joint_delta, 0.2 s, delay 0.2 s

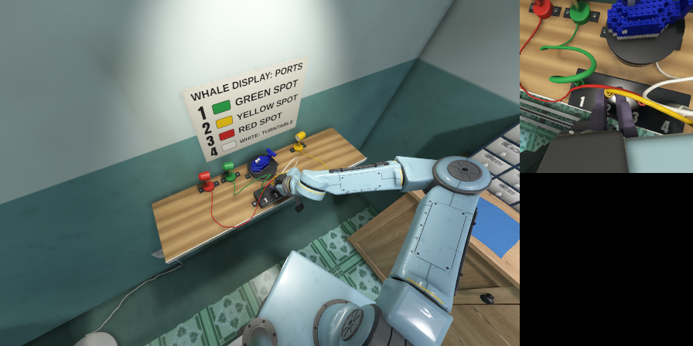R joints 11 78 79 133 -137 50 41, 341 377 73, 6 67 -74, 100 -7 1, 11. Torso joints 514. Base. Head 33 55. Camera 1 223 691, 48 31 -82, 54 -84 0

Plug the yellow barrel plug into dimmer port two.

R497517484498474503504489 B500500500 E499500
